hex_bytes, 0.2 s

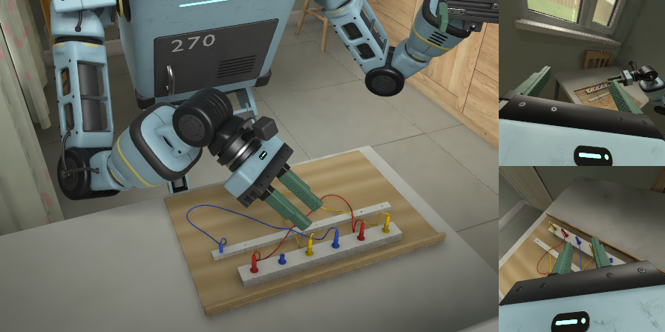R 76 506 550, 73 58 -36, -45 0 -89, 36. L 383 331 809, -27 7 -96, -96 -2 27, 110. Camera 1354, -1 61 80, 100 2 0

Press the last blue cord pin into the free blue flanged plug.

6D691168F78A7E6851AD48008007FF800800800000
